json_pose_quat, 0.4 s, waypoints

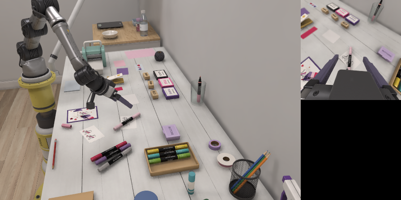R 502 42 117, 9 65 -76, 99 -13 0, 80. Camera 1153 -694 702, -49 71 -51, 83 55 -3
{"arm": {"position": [0.502, 0.042, 0.117], "rotation": [0.229, -0.705, -0.618, -0.263], "gripper": 0.080}}

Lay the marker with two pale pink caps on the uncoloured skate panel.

{"arm": {"position": [0.499, 0.023, 0.155], "rotation": [0.231, -0.705, -0.616, -0.264]}}
